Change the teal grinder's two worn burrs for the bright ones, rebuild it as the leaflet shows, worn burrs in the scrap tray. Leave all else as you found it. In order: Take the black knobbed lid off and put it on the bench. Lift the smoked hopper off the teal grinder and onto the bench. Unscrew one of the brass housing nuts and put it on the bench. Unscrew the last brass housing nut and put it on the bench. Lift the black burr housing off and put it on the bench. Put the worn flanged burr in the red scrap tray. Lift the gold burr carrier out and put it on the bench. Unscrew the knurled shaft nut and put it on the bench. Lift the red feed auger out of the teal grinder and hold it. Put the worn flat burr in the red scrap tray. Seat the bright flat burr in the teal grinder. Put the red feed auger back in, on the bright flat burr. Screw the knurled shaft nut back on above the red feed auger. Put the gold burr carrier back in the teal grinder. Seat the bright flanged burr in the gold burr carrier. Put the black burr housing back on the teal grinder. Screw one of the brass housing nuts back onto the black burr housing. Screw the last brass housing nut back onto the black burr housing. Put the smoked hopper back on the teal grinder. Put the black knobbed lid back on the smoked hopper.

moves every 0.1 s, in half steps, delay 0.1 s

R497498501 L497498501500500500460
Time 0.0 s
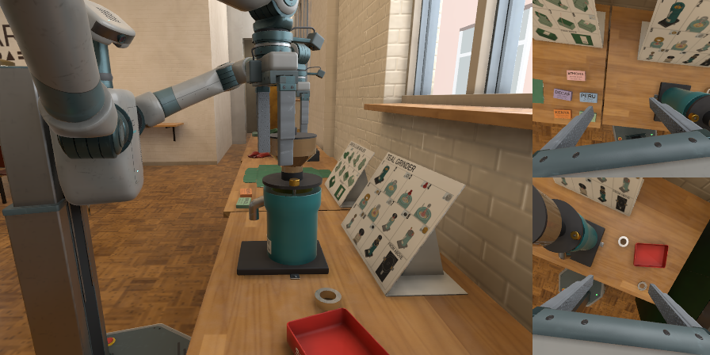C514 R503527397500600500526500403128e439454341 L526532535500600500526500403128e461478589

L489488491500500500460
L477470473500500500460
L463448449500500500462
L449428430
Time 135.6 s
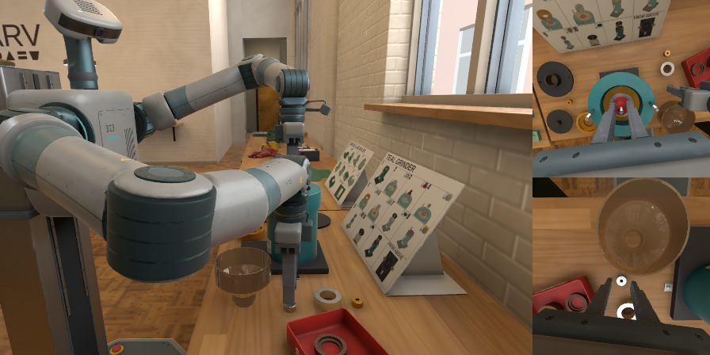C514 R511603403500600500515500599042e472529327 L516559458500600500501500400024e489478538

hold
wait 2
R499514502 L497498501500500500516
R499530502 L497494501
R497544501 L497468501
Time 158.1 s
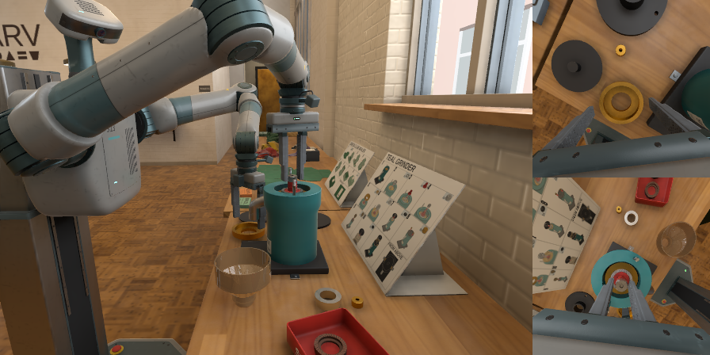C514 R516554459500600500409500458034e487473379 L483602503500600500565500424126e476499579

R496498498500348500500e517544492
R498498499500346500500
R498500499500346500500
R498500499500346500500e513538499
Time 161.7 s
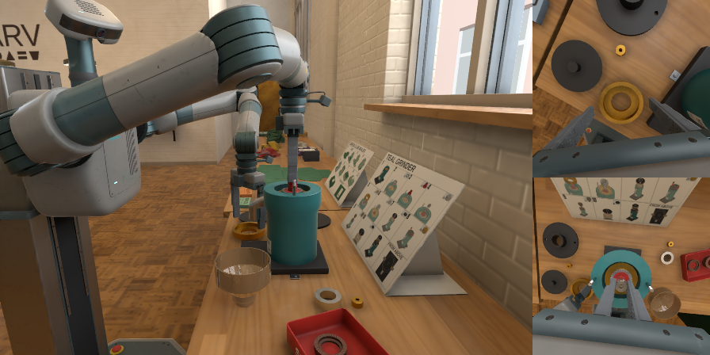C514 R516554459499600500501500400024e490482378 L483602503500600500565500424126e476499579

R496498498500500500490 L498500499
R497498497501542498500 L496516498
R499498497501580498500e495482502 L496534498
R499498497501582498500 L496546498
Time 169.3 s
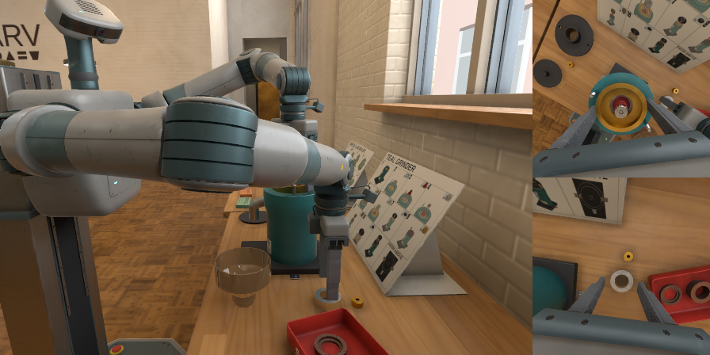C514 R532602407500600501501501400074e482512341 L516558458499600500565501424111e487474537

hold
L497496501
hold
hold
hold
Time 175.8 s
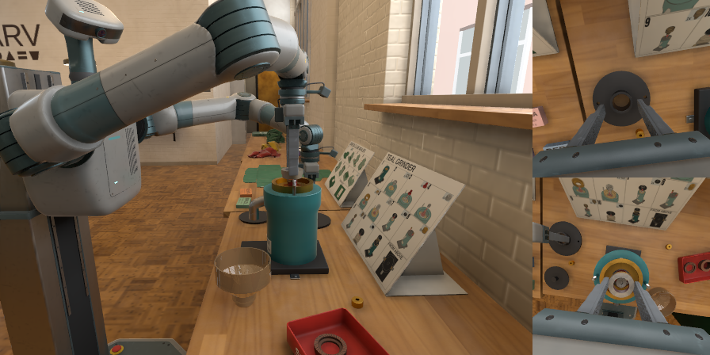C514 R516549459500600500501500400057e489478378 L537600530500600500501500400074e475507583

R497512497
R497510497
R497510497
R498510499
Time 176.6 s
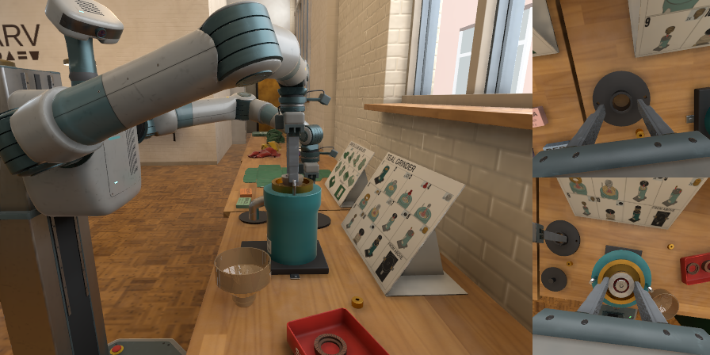C514 R516553459500600500501500400057e490481377 L537600530500600500501500400074e475507583

R497510497
R499510497
R499512497
R498512499
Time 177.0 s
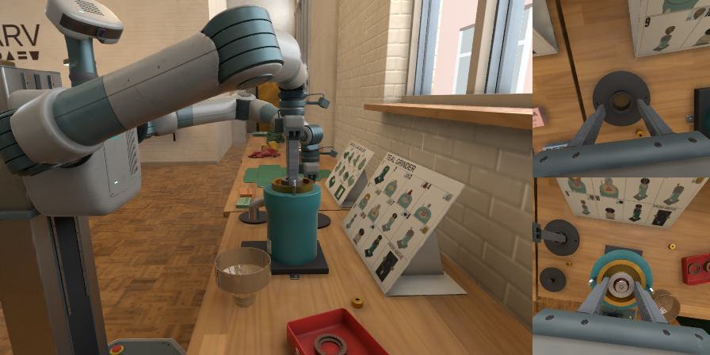C514 R516555459500600500501500400057e490482377 L537600530500600500501500400074e475507583

R496512498
R496510498
hold
R498496499500500500500
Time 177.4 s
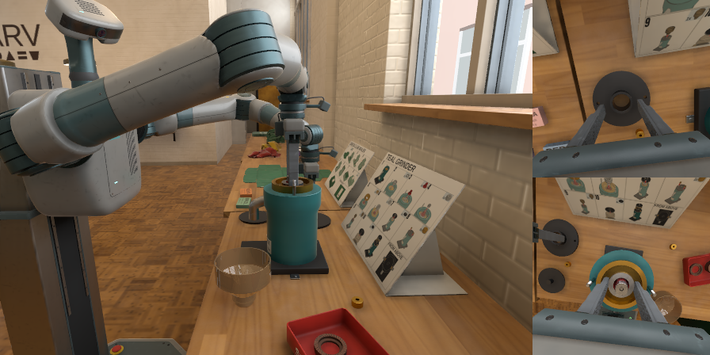C514 R516557459500600501501501400057e491483377 L537600530500600500501500400074e475507583

R497496497
hold
hold
hold
hold
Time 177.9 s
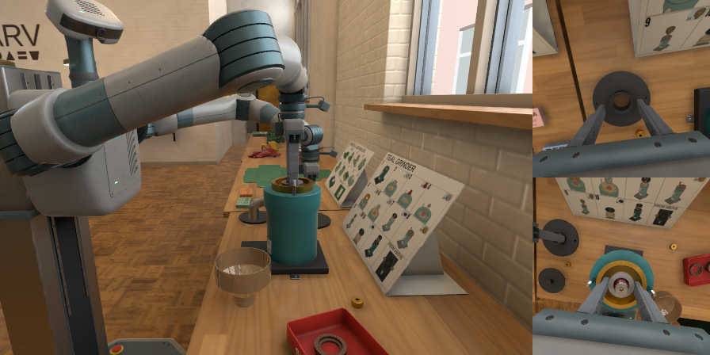C514 R516557459500600500501500400057e491483377 L537600530500600500501500400074e475507583

R498498499500500500510 L498500499
R498498499500502500505 L499518497
R498496499 L499538497
R496484498 L499552497
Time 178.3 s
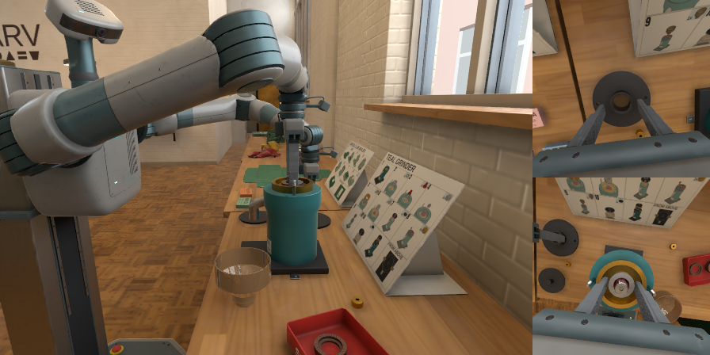C514 R516557459500600500500500400062e491483377 L537601530500600500501500400074e475508583

R499466497 L499552497
R502438490 L498538499
R509418480500494500500 L498518499500500500474
R525424452500468500500
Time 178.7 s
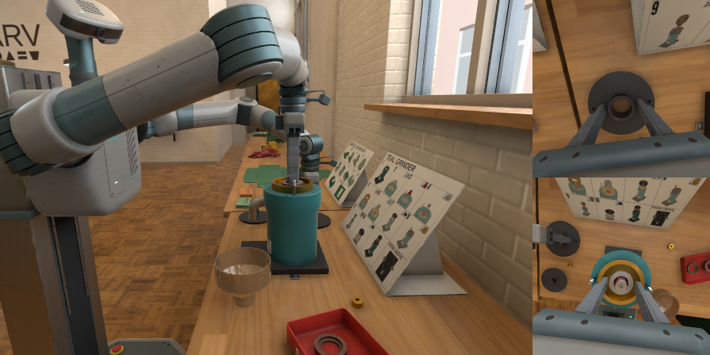C514 R517552458500600500500500400062e490481377 L538609530500600500501500400071e476512582

R542442422500436500500e488500451 L496498498
R561468393500410500500e492522433
R571484376498396499478e492534427 L499496497
R576494369498392499500e492542427 L499494497
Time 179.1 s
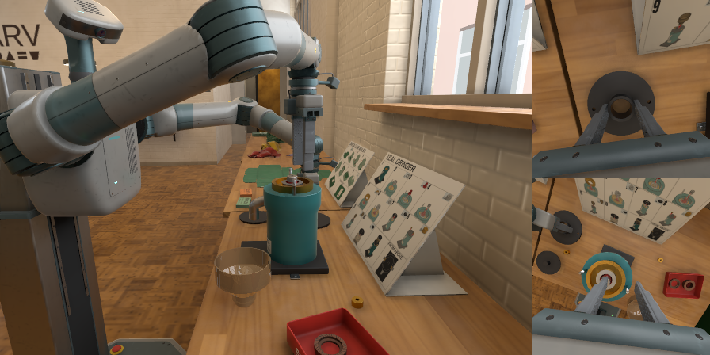C514 R523543447500600501532501405062e488480370 L538609530500600500501500400057e476513582

R576498367498390499500e491544431 L499486497
R575512367498388499500e492546438 L498460499
R573530370498384499500e492550442 L499428497
R566560382498384499500e494562447 L497392497
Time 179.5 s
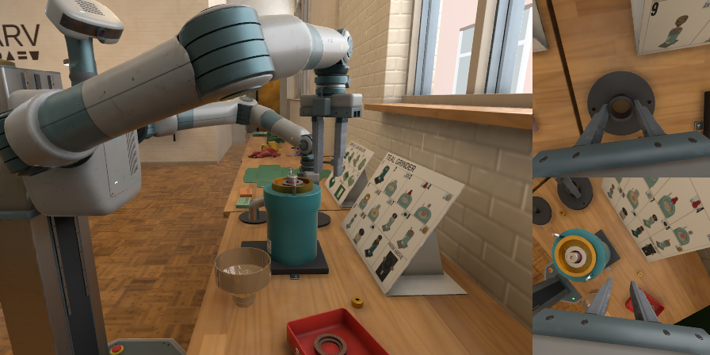C514 R536543427500600501579500439040e486486359 L538606530499600500501500400057e476512582

R557586398498384499500e497570455 L496366494
R543602420498382499500e502576466 L495350491
R531610442499376497500e503574473 L495344487
R523616457499372497500e504576480 L493344482
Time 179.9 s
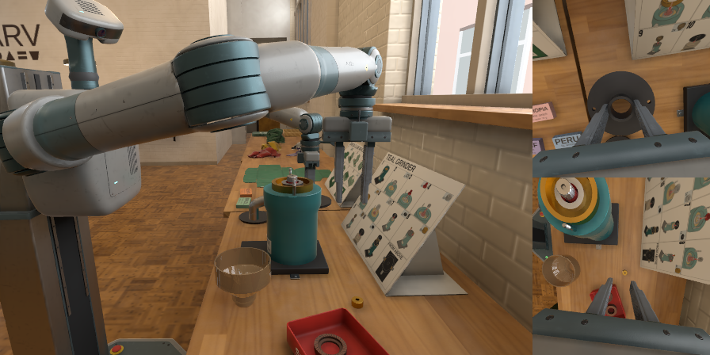C514 R545556411499600500600501497040e485496351 L538587530500600500501500400057e474503584

R516624468499368497500e503574484 L489344474
R513634475501368498500 L486346461
R508642482500370500500 L484350452e502426466
R506646487500376500500 L478360434e506424455
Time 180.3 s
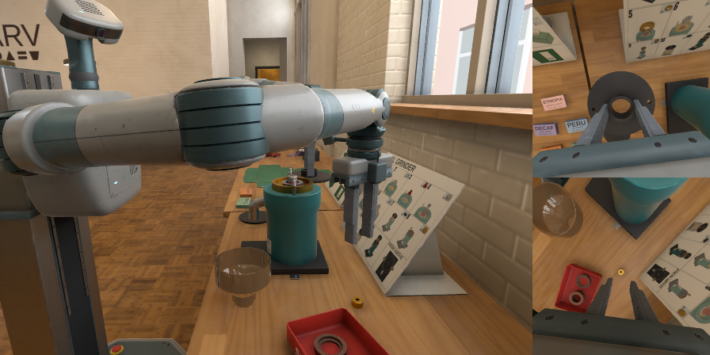C514 R548576406500600500578500562040e486507347 L536563525500600500501500400057e472492582

R501644492501386498500 L475372417
R500624496501404498500 L468394397
R499598497501426498500 L462418379
R498560499501454498500 L458448365
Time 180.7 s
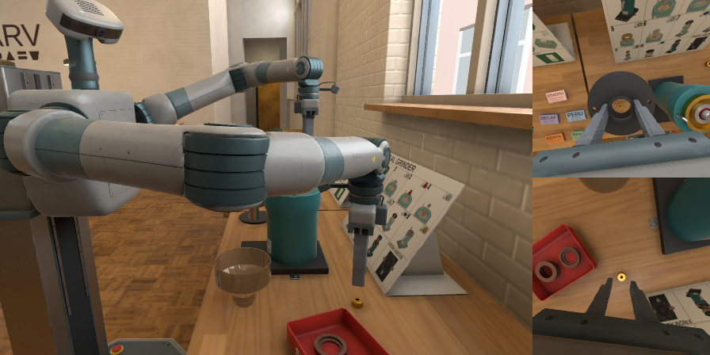C514 R548598405500600500530500595040e486520347 L533544512500600500501500400057e473480575

L455470357e535466413
L453486351e538472407
L453494351e535474402
L453496351e535480398
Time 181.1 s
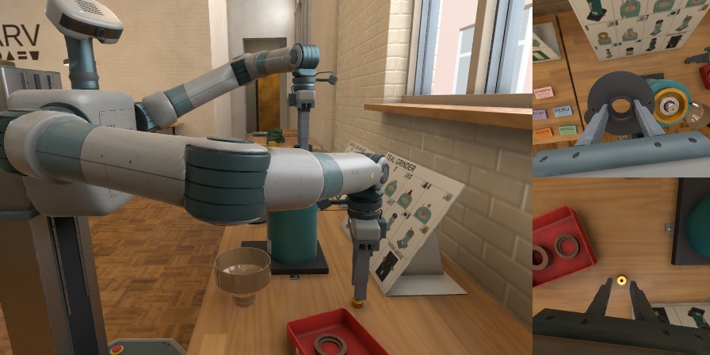C514 R548603405500600500515500599040e486524347 L526540491500600501501501400057e478474563

L454500354e534484395
L457504366e530490400
L463510384e526496409
L471518411
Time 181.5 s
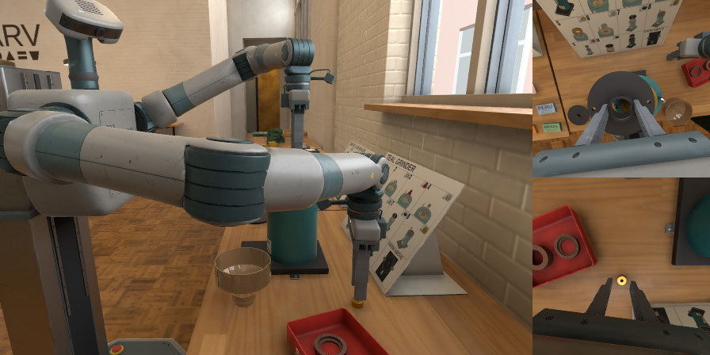C514 R548603405500600501515499599040e486524347 L520540468500600501501501400057e483470547

L479524437
R499498502 L485520463
hold
L495504496
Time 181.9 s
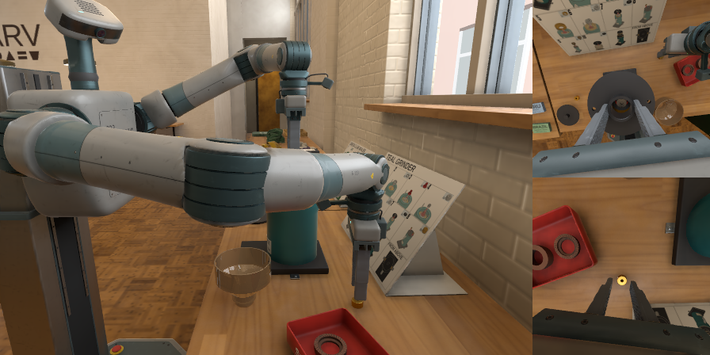C514 R549603405500600501515499599040e486524347 L517544458499600500501500400057e485471537

hold
L497498501
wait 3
R497496503 L497498503
R498496506 L496498505
hold
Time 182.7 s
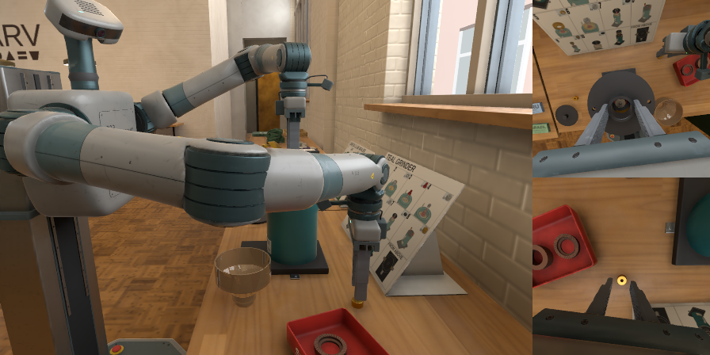C514 R549604405500600501515499599040e486524347 L516544458499600500501500400057e486471537

hold
hold
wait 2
L499500502
L498506504
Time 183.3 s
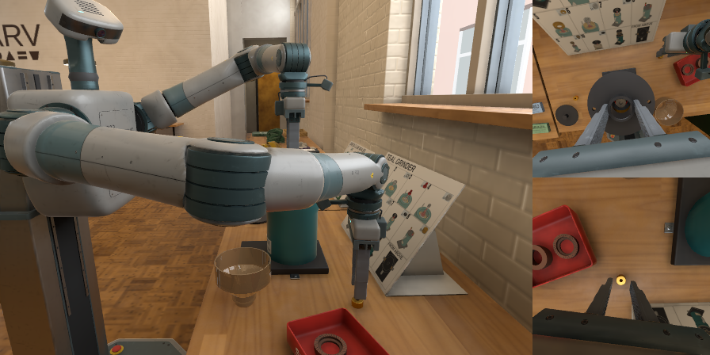C514 R549603405500600501515499599040e486524348 L516544458499600500501500400057e486471537

L498510504
L497512503
L497510501
L497510501
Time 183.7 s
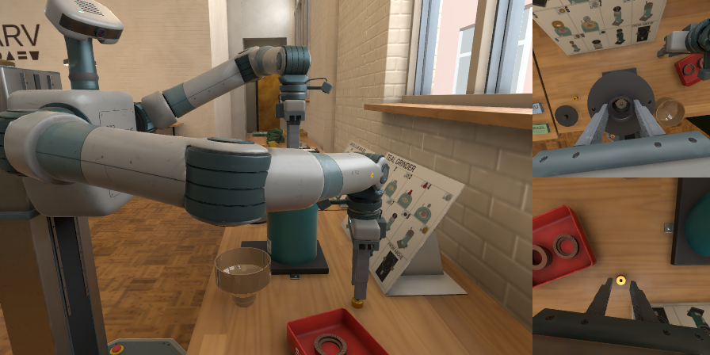C514 R549603405500600501515499599040e486524348 L516546458499600500501500400057e486472538

L497510501
L497512501
L497512501
L497512501
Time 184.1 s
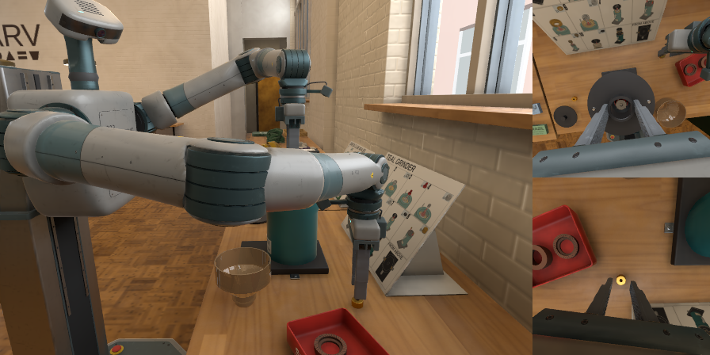C514 R549603405500600501515499599040e486524348 L516548458499600500501500400057e487473538

L497512501
L497512501
L497512501
L497510501
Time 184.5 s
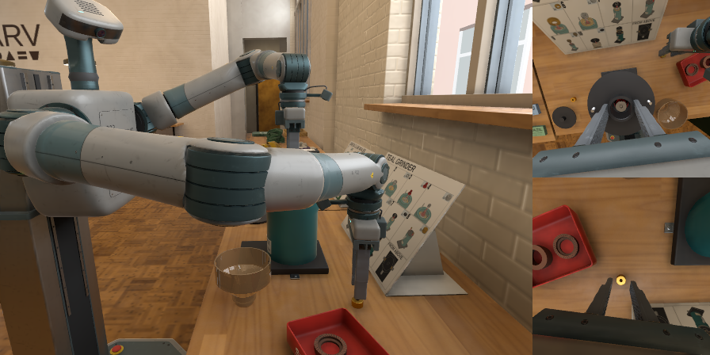C514 R549603405500600501515499599040e486524348 L516551458499600500501500400057e487474538

L497506501
hold
hold
L497498501
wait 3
